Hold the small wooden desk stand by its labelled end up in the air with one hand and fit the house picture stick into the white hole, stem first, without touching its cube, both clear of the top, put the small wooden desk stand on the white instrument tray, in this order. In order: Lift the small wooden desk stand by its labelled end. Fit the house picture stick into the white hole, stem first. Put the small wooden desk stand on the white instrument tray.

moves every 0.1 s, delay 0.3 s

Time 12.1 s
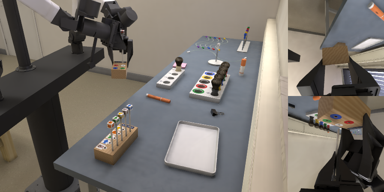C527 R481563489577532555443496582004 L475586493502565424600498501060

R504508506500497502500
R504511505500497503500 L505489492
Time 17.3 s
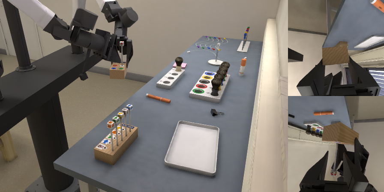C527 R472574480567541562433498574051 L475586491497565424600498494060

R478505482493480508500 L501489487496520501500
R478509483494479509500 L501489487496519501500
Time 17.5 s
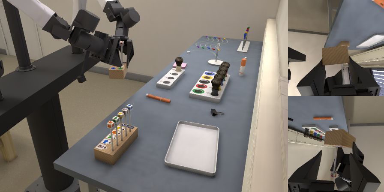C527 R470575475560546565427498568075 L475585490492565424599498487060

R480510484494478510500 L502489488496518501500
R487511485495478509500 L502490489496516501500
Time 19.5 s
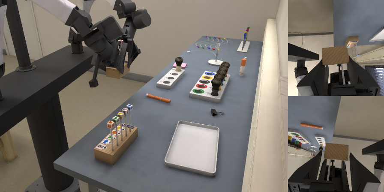C527 R470583475528561574408496538075 L477583486473565429592497462060

R509500503499501498500
hold
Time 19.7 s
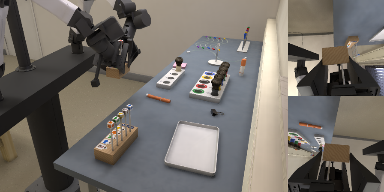C527 R472583476529560574408497538075 L477583486473565429592497462060

R508501502499500499460
R508500502499500499460
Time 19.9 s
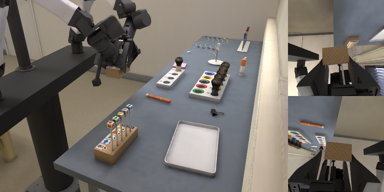C527 R472582476530560574408498539075 L477583486473565429592497462060

R509500501499501498460
R509500501499501498490
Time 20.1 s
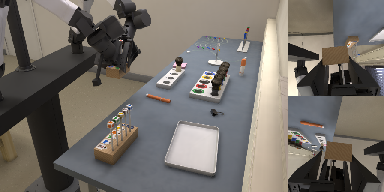C527 R473582476530560574408498539075 L477583486473565429592497462060

R509500501499501498490
R509500501499501498490
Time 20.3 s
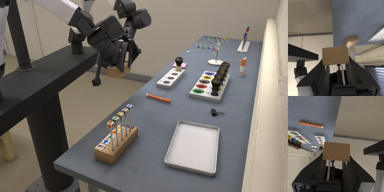C527 R472582477530560574408497539060 L477583486473565429592496462060

hold
hold
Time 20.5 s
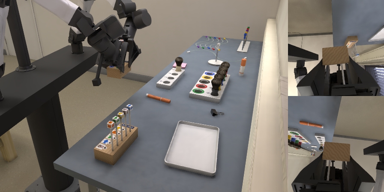C527 R472582477530560574408497539060 L477583486473565429592496462060

hold
hold
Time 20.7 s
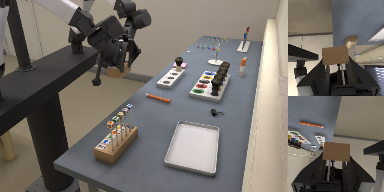C527 R472582477530560574408497539060 L477583486473565429592496462060

R507495502501499497500 L500496497498500500515
R505490504502498496500 L500499499499500500500
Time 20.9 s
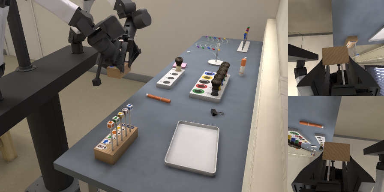C527 R472582477530560574408497539060 L477583486473565429592496462060

R504489505 L500500499
R504488505
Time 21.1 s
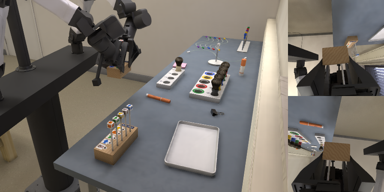C527 R472582477530560574408498539060 L477583486473565429592496462066

hold
hold
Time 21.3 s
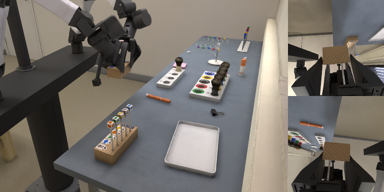C527 R472582477530560574408498539060 L477583486473565429592496462075

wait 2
L496498507499502501500
L493496515499504502500
R505488505 L493493527499505502500
R508488504502500496500 L495490539
R518487498502504495500 L496484554
R530486492502510494500 L496477563
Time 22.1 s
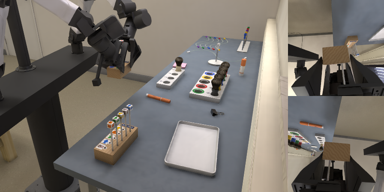C527 R472582477530560574408498539060 L477583487472565429592496461075

R541485482502517494500 L492474568498501501500
R551484474501523493500 L487474568499500501500
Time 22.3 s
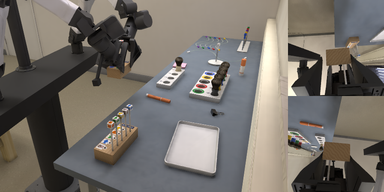C527 R472582477529560574408497539060 L478583492471565429592497460075

R559484465501529493500 L486478556498500501500
R563484459501533493500 L485482540498501501500
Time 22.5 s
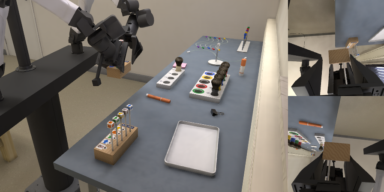C527 R473582476532560573409497542060 L479580500472565429592497461075

R564484456501535494500 L487487525
R565484454501536494500
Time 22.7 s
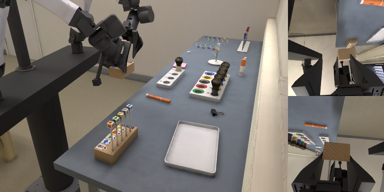C527 R478582472539560570414497550060 L479578510473565429593497462075

R565483453501537494500 L491494506498502501500
R565482452501538494500 L492495503
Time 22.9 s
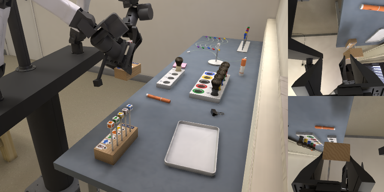C527 R484581467548560564421498561060 L478576514474565428593497463075

R564482452502538494500
R562483451502538495500
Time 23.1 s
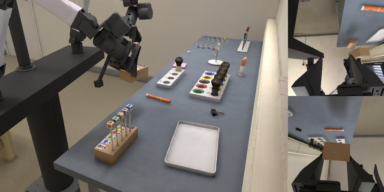C527 R490581462556561556430498572060 L477576515473565429592497462075

R557488451501538497500
R552493450501539500500
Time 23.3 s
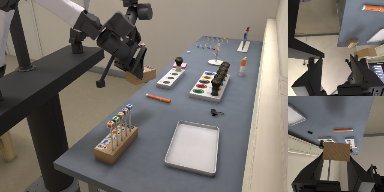C527 R496581456564561547442498581060 L477576515472565429592497462075

R550494450500539501500
R548495450500539501500
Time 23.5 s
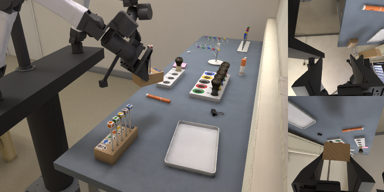C527 R502581450570561537454498589060 L477576515472565429592497462075

R546495449500539501500
R544496448500539501500
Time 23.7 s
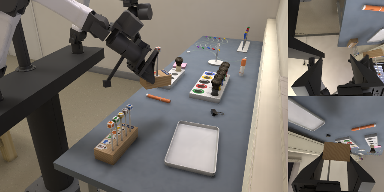C527 R508580445574562526468498595060 L477576515472565429592497462075

R542497447499539501500
R541498448499539501500
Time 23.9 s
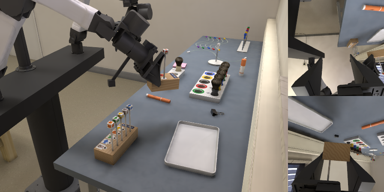C527 R514581439576563515482498598060 L477576515472565429592497462075

R545500449499537498500
R549503452499535495500
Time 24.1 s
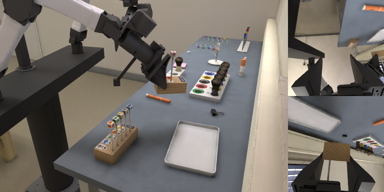C527 R518581435577563506493498600060 L477576515472565429592497462075

R549511457500530492500
R545523464500525490500
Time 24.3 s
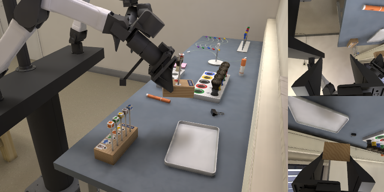C527 R526580428577563492512499599060 L477576515472565429592497462075

R532542472500519492500
R519560480500513496500
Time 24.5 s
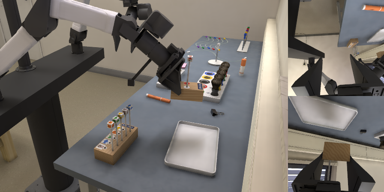C527 R533581423577561482524498597060 L477576515472565429592497462075

R509565486500509498500
R507559490500506498500
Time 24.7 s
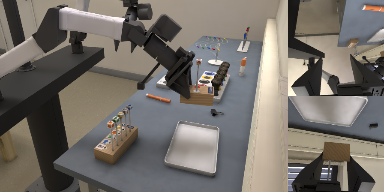C527 R538584419578558475532497595060 L477576515472565429592497462075

R505545492
R506530493500504496500
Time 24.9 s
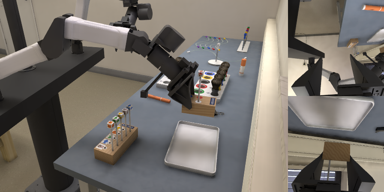C527 R538595418574561472536498593060 L477576516472565429592497462075

R508515493
R510504493499503493500
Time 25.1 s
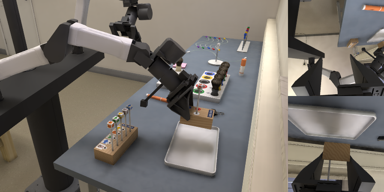C527 R537603417572563472537499593060 L477576516472565429592497462075

R511498493
hold
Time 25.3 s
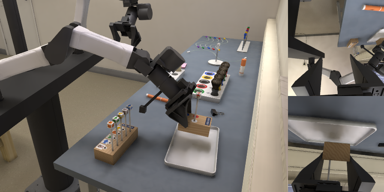C527 R537608418572564472538499593060 L477576516472565429592497462075

hold
R512496496499502493500
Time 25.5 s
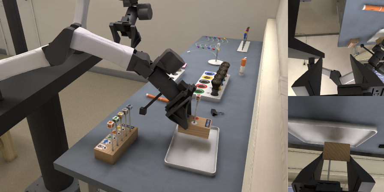C527 R537608417573563471538499593060 L477576516472565429592497462075

R516496499499502491500
R520500502499501490500
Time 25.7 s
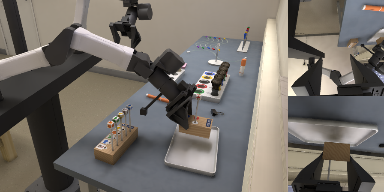C527 R538608417573562471538499593060 L477576516472565429592497462075

R521507505499501489500
R516519505499501492500
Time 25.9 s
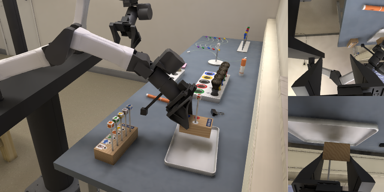C527 R538608417573561471538498593060 L477576516472565429592497462075

R510527504499501495500
R505529504500501498500
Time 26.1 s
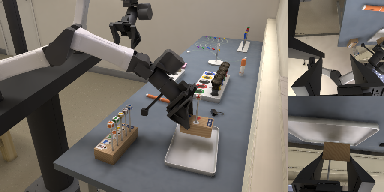C527 R539608418574561471538498593060 L477576516472565429592497462075

R502527504500501499500
R502519504500501499500
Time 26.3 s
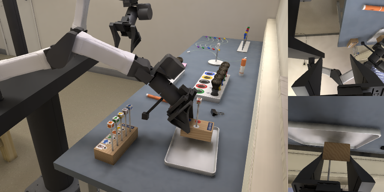C527 R539614418574561471537498593060 L477576516472565429592497462075

R503512503
hold
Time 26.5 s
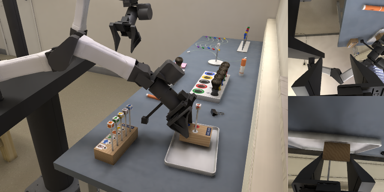C527 R539618419573562471537499593060 L477576516472565429592497462075

hold
R501506501500500500515
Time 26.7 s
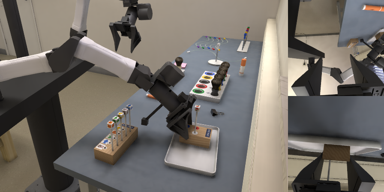C527 R539618419574561471537498593060 L477576516472565429592497462075

R500500500499499500500
R499499500
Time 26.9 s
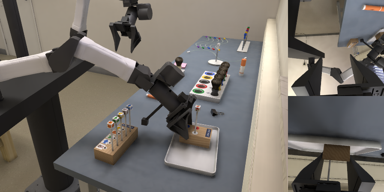C527 R539618419574561471537498593060 L477576516472565429592497462075

hold
hold
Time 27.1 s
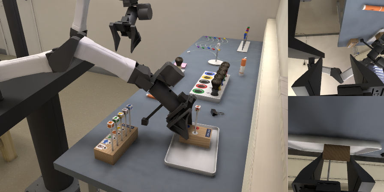C527 R539618419574561471537498593075 L477576516472565429592497462075

hold
hold
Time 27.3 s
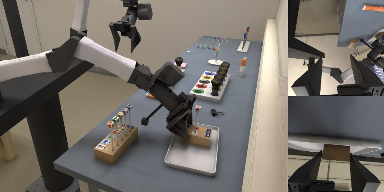C527 R539618418574561471537498593075 L477576516472565429592497462075

hold
hold
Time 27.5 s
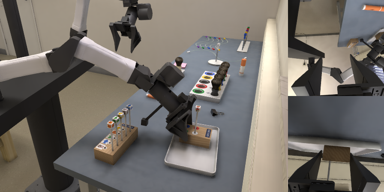C527 R538619418573562471537499593075 L477576516472565429592497462075

R501487502499500498500
R498478504499501498500
R485470506500501502500
R474457507500501506500
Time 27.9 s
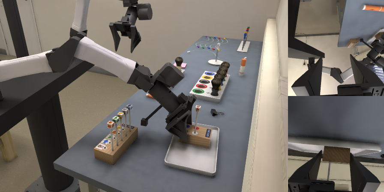C527 R538619418573562471537499593075 L477576516472565429592497462075

R473433508500501505500
R478411509
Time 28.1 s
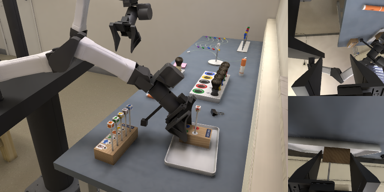C527 R537620419572563472537499593075 L477576516472565429592497462075

R489388509499501497500
R494378509499502492500
